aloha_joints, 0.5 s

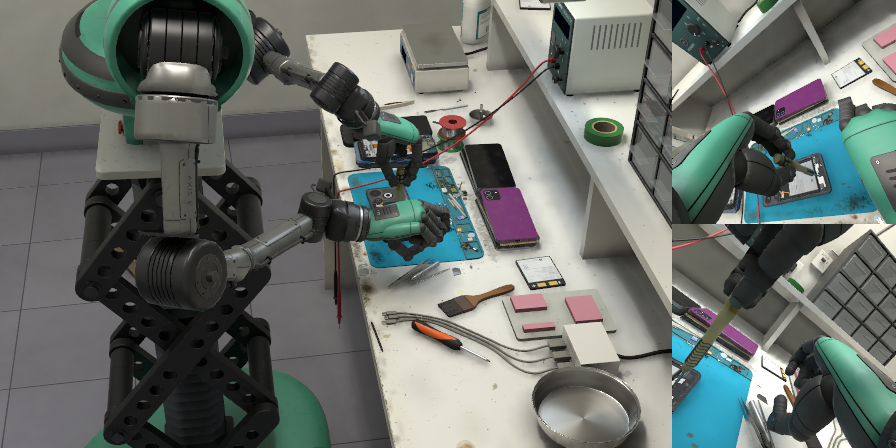R joints -7 32 -49 108 112 50 -86, 398 -94 815, 62 1 -79, 79 2 62, 16, tips 17 25 106, 17 68 107, 6 44 74, -10 41 66, -21 39 60. L joints 24 18 -65 117 -12 -104 76, 355 5 887, 3 3 -100, -96 -27 -4, 5, tips 15 -37 124, 23 -57 125, 6 -57 125, -11 -43 56, -22 -42 51. Torso joints 340. Base. Camera 75 -1509 1888, 9 81 -58, 99 -12 -1
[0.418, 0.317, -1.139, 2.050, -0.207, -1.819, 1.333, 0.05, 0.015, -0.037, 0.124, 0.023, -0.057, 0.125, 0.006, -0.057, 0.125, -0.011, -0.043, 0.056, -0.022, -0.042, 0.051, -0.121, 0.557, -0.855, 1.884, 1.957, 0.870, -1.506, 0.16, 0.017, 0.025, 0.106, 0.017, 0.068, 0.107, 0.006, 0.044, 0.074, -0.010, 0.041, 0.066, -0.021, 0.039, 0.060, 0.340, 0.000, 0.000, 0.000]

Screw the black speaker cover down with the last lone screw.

[0.417, 0.317, -1.140, 2.045, -0.207, -1.813, 1.334, 0.00, 0.016, -0.048, 0.121, 0.022, -0.052, 0.123, 0.006, -0.053, 0.123, -0.010, -0.043, 0.056, -0.021, -0.042, 0.051, -0.121, 0.558, -0.855, 1.884, 1.958, 0.869, -1.505, 0.16, 0.017, 0.025, 0.107, 0.017, 0.068, 0.108, 0.006, 0.044, 0.074, -0.010, 0.041, 0.066, -0.021, 0.039, 0.060, 0.340, 0.000, 0.000, 0.000]
